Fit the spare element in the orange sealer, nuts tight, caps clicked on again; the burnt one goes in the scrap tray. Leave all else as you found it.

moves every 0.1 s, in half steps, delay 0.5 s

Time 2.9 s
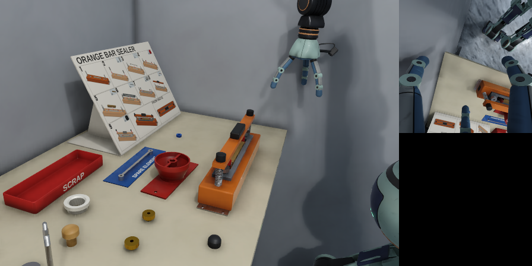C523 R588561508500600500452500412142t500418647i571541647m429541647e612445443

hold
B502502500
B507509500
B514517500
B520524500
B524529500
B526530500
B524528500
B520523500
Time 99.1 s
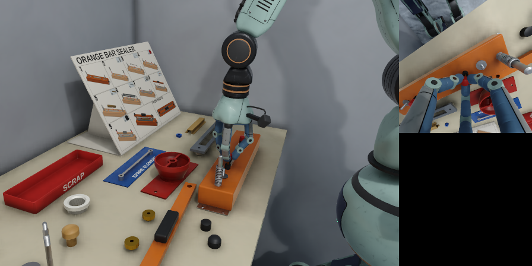C523 R526586427500600500402500481008t500487646i509506646m490506645e569448417

R417504463t500511495i490491493m508493495
R406514456t500510495i491492494m507494496
R404520455m506494496
R406524456t500510496i491493495
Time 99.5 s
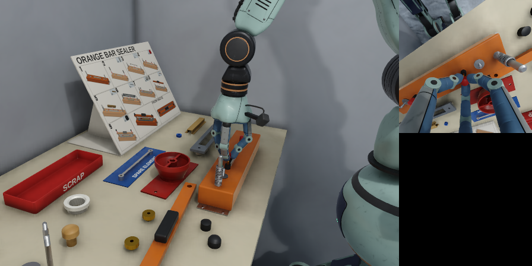C523 R525585426500600500402500481008t500486646i510505646m490506645e569448417

R404528455t500511495i491492494
R406534456i490492494m508493495
R411542459t500512494i489492493
R427550466
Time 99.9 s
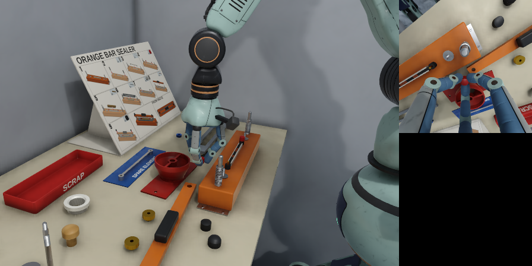C523 R507586417501600500402501481009t500486646i511505646m490506645e560453414

R445554475m507493495
R469546485t500511495i490492494
R490534495
R498516501t500510496i492493495m505494497
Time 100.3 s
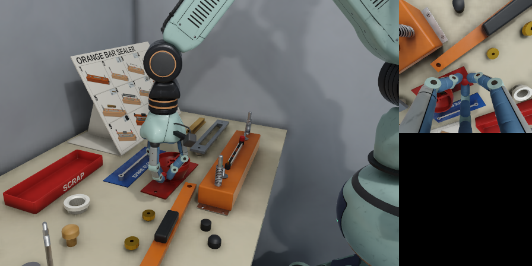C523 R486593407501600500402501482010t500486647i511505646m490505645e546464410

R501504502t500508496i494495496m503496498
hold
Rt500509495
Rt500507497i495496497m503497498
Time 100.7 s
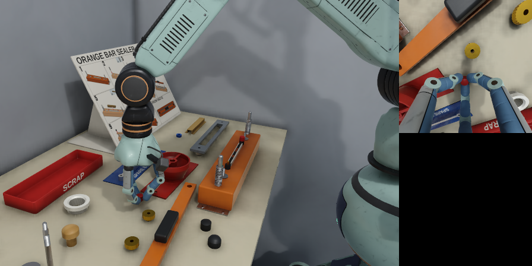C523 R476603402501600500402501482010t500486647i511505646m489505645e535476407

Rt500502499i499498499m501499499
Rt500498500i501500500m499500500
Rt500496500i503501500m498501500
Rt500496500i504501500m497502500
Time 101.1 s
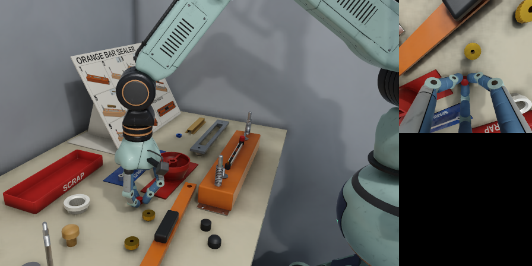C523 R476605402500600500402500481010t500486646i511505646m488506646e534478407

Ri503501500
Ri503502500
Rm498501500
Ri501502500m499501501
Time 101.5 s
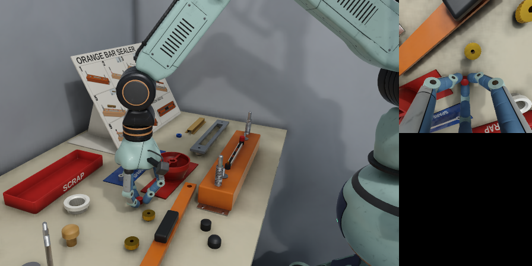C523 R476605402500600500402500481013t500484647i512506646m488506646e534477407

Rm499501501
R500496500
R500474500m500501500
R503450503
R521442518500508500500
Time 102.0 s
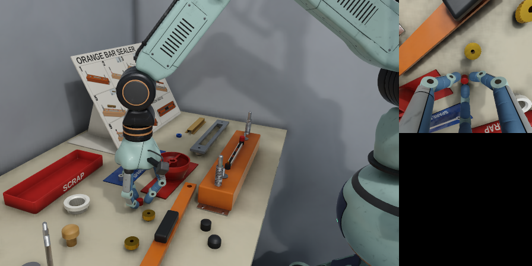C523 R476605402500600500402500481021t500481647i516508646m484508646e534477407

R541444539500520500500
R558454556500528500500
R567466565500532500500
R573472570499534498500
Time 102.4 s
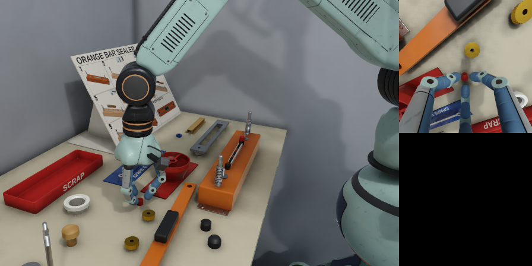C523 R476601402500600500402500481022t500481647i516509646m484509647e535476407

R574476572501534497500
R573480570501534497500
R573482570500536500500
R575486569500536500500
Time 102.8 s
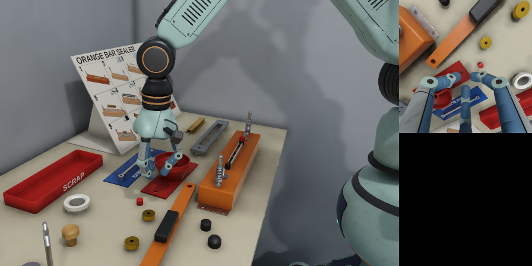C523 R486590412499600500400499497022t500481647i516509646m484510647e545465411

R576486573501536497500
R576488573501534497500
R574492574501534497500
R574494572501534497500
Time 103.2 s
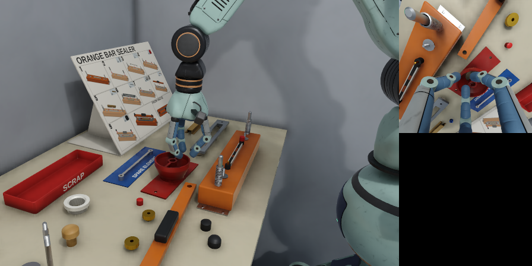C523 R502584427499600500403499523022t500481647i516509646m484510647e556456417

R573498570502536499500
R571502569502534499500
R567510564499530498500
R547524545499522498500
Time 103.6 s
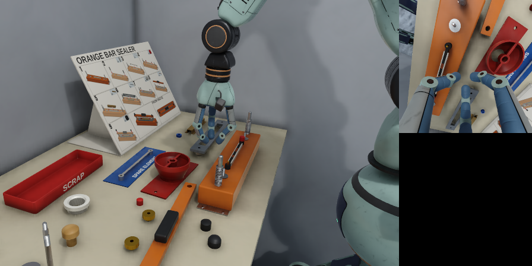C523 R519582444499600500413499549022t500481647i516509646m484510647e567450422

R526536527502514499500
R510536511
R503530501
R499516498
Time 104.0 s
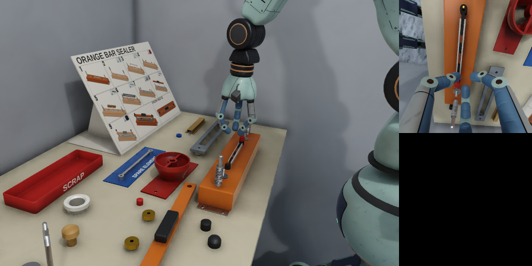C523 R534582459499600500428499569022t500481647i516509646m484510647e574448427

hold
R500500500
hold
hold
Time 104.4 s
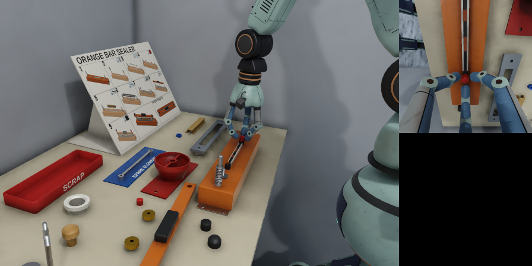C523 R540589465499600500435500576022t500481647i516509646m484510647e572451433

Rt500505500i496498500m504497500
hold
Rt500505500m504497500
Rt500505500i496498500m505497500
Rt500505500i496498500m500500499
Rt500500499i496498500m500500499
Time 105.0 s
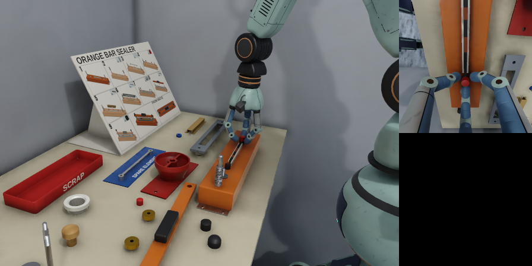C523 R540590464499600500434499576022t500481647i516509646m484510647e571452434

Rt500506496i493496496m510495495
Rt500517490i481489486m523487486
Rt500522488i476486481m528484481
hold
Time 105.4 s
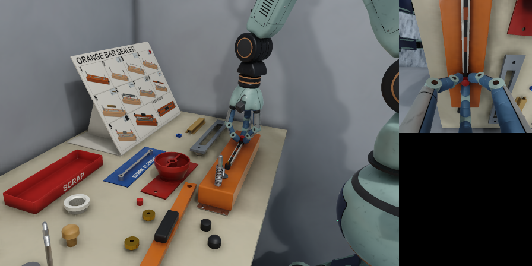C523 R540590465499600500434499576012t500486647i512507647m487507648e571452434

hold
Rm525484482
R498498501t500522487i475485481m526483480
R498496501499500498500t500524485i472484477m529482476
R498492501t500527482i470482473m532481472
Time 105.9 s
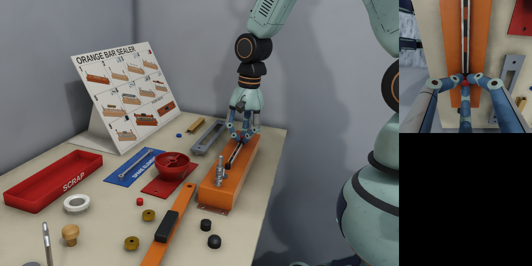C523 R540590465499600500434499576008t500488646i510506646m489507646e571452434

R498490501t500528481i468481471m534481471
R498492501i469481472m534483472
R498492501
R498490501
R502490499t500525484i472481475m533485475
R502492499t500519489i478484483m527489483
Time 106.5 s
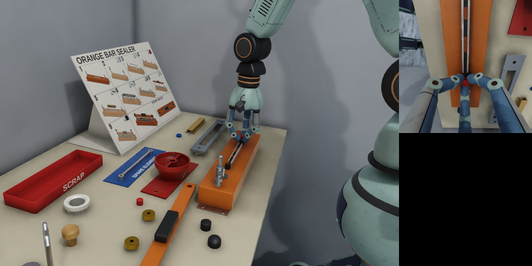C523 R540590465500600500434500575008t500489646i509506646m488504646e571452434

hold
Ri477485482m526488482
hold
hold
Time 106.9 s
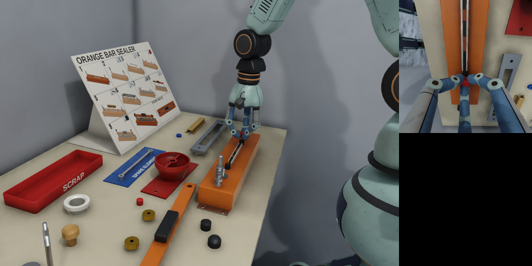C523 R539588465500600500434500575007t500489646i509507645m488504646e572451433

Ri474486481
hold
hold
R501474504t500516491i479489485m520488487
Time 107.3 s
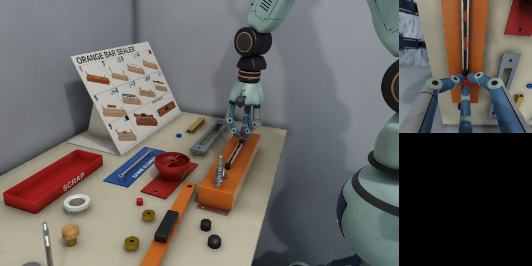C523 R540587465500600500434500576008t500489646i511505646m490506646e573450432

R507446508t500513493i482491488m516490490
R524434526t500511495i484492490m514492492
R539438546
R552454564m515492491
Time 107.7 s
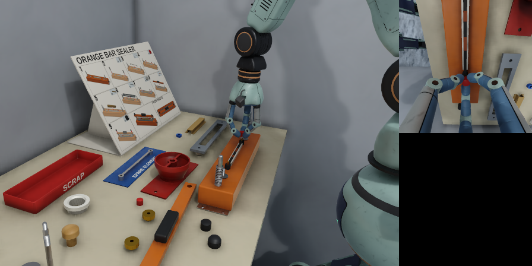C523 R540587465500600500434500575008t500489646i512505646m490507646e573450432

R560478574t500512494
R565504577m514492492
R562528574500502500500t500511494i485492491
R555552566i486493492m513493493
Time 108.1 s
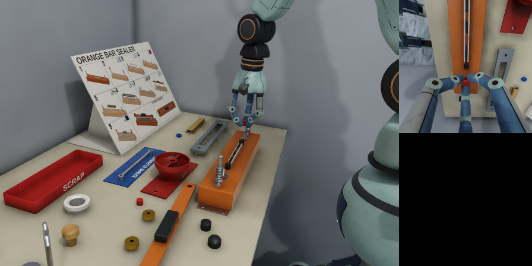C523 R542577467500600500434500575009t500488646i511506646m490506647e579446428

R547570556t500510495
R536588543m512493493
R525594529
R514590516
